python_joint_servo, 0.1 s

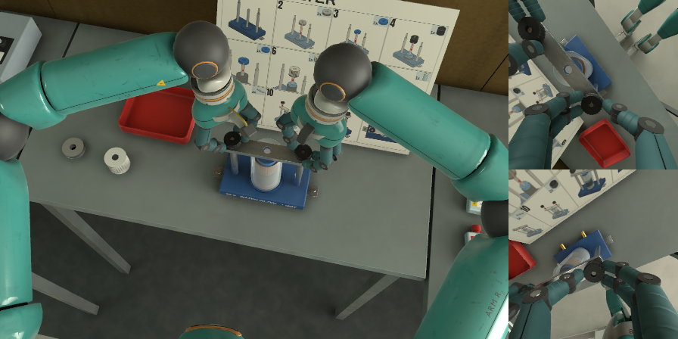R joints 109 57 -55 100 101 -102 -168, 488 -101 168, 1 12 -99, -52 -85 -11, 23, tips 0 -21 145, 12 20 146, -12 18 147. L joints 120 48 -69 91 -74 93 -154, 497 24 166, -1 -12 -99, -70 71 -8, 26, tips 0 22 145, 12 -21 146, -12 -21 146. Torso joints 407. Base. Camera 116 -65 905, 40 5 -91, 13 -99 0
right.servo_j([1.898, 0.991, -0.953, 1.750, 1.771, -1.772, -2.934])
right.gripper.move(0.023)
right.move_thumb(0.000, -0.021, 0.145)
right.move_index(0.012, 0.020, 0.146)
right.move_middle(-0.012, 0.018, 0.147)
left.servo_j([2.100, 0.833, -1.205, 1.590, -1.292, 1.627, -2.681])
left.gripper.move(0.026)
left.move_thumb(0.000, 0.022, 0.145)
left.move_index(0.012, -0.021, 0.146)
left.move_middle(-0.012, -0.021, 0.146)
torso.move(0.407)
base.move(0.000, 0.000, 0.000)

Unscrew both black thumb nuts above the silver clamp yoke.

right.servo_j([1.896, 0.994, -0.953, 1.756, 1.769, -1.766, -2.860])
right.gripper.move(0.028)
right.move_thumb(0.000, -0.024, 0.145)
right.move_index(0.012, 0.023, 0.146)
right.move_middle(-0.012, 0.021, 0.147)
left.servo_j([2.104, 0.831, -1.211, 1.585, -1.286, 1.627, -2.613])
left.gripper.move(0.008)
left.move_thumb(0.000, 0.018, 0.145)
left.move_index(0.012, -0.017, 0.146)
left.move_middle(-0.012, -0.018, 0.146)
